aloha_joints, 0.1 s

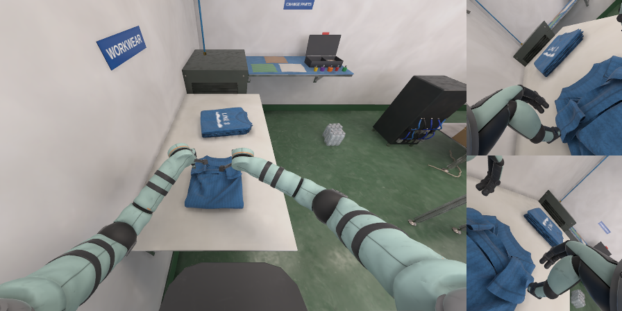R joints 50 15 -53 75 30 -76 81, 573 -10 125, 16 1 -99, 98 9 16, 38, tips 13 14 104, 18 65 105, 3 65 105. L joints 32 18 -21 86 28 -85 64, 574 184 125, 9 1 -100, -98 -16 -9, 38, tips 13 -14 104, 18 -65 106, 3 -65 105. Torso joints 357. Base. Head 0 45. Camera 92 0 688, 68 0 -73, 0 -100 0
[0.555, 0.314, -0.370, 1.494, 0.484, -1.491, 1.114, 0.48, 0.013, -0.014, 0.104, 0.018, -0.065, 0.106, 0.003, -0.065, 0.105, 0.875, 0.270, -0.926, 1.307, 0.531, -1.326, 1.406, 0.48, 0.013, 0.014, 0.104, 0.018, 0.065, 0.105, 0.003, 0.065, 0.105, 0.357, 0.000, 0.000, 0.000, -0.002, 0.784]

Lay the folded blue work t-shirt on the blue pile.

[0.462, 0.300, -0.343, 1.672, 0.503, -1.639, 1.157, 0.47, 0.013, -0.014, 0.104, 0.018, -0.065, 0.105, 0.003, -0.065, 0.105, 0.807, 0.283, -0.892, 1.477, 0.585, -1.527, 1.479, 0.48, 0.013, 0.014, 0.104, 0.018, 0.065, 0.105, 0.003, 0.065, 0.105, 0.357, 0.000, 0.000, 0.000, -0.002, 0.782]
